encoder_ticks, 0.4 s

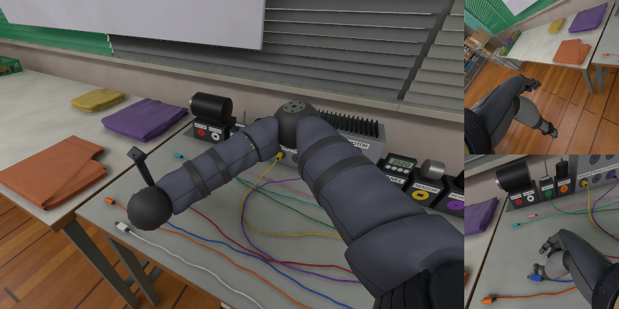R joints 94 20 -107 113 -136 100 11, 559 -60 870, 67 31 -67, 25 -95 -19, 13, tips 15 27 124, 15 67 125, 6 44 74, -10 40 66, -21 39 59. L joints 20 117 17 90 116 -88 8, 389 479 1222, 0 0 -100, -100 0 0, 96, tips 15 12 123, 21 -106 124, 4 -106 125, -13 -107 122, -28 -104 102. Torso joints 580. Base. Head -28 38. Camera 126 -40 1305, 69 -37 -62, -47 -88 0
3113,2277,833,3335,501,3183,2171,13,15,27,124,15,67,125,6,44,74,-10,40,66,-21,39,59,2274,3382,2237,3072,3367,1050,2134,96,15,12,123,21,-106,124,4,-106,125,-13,-107,122,-28,-104,102,580,0,0,2048,1730,2482

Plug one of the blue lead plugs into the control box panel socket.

3124,2177,784,3269,517,3187,2067,13,15,27,125,15,67,125,6,44,74,-10,41,65,-21,39,59,2271,3385,2240,3068,3369,1049,2132,96,15,12,123,21,-106,124,4,-106,125,-13,-107,122,-28,-104,102,579,0,0,2048,1731,2482
